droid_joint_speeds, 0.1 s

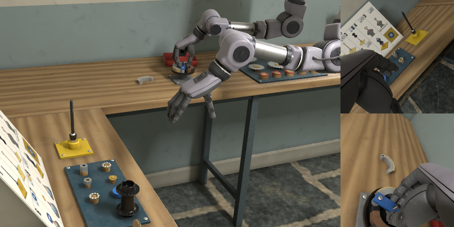R joints 2 1 91 -8 -57 15, 498 -297 852, 0 0 -100, 98 -22 0, 16, tips 15 29 125, 22 60 126, 5 60 126, -11 40 66, -27 38 59. L joints 22 22 83 23 -68 -3, 593 425 960, 0 0 -100, -100 0 0, 96, tips 15 12 123, 26 -105 124, 5 -106 125, -16 -106 122, -40 -102 103. Torso joints 570. Base. Camera 836 1590 1524, -14 -89 -43, -99 13 5

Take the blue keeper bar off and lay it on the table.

[0.00, 0.00, 0.00, 0.00, 0.00, 0.00, 1.00, 0.004, 0.048, -0.010, 0.000, 0.000, 0.000, 0.000, -0.018, -0.004, 0.001, 0.005, -0.021, 0.004, -0.002, -0.013, 0.00, 0.00, 0.00, 0.00, 0.00, 0.00, 0.00, 0.000, 0.000, 0.000, 0.000, 0.000, 0.000, 0.000, 0.000, 0.000, 0.000, 0.000, 0.000, 0.000, 0.000, 0.000, 0.000, 0.000, 0.000, 0.00]
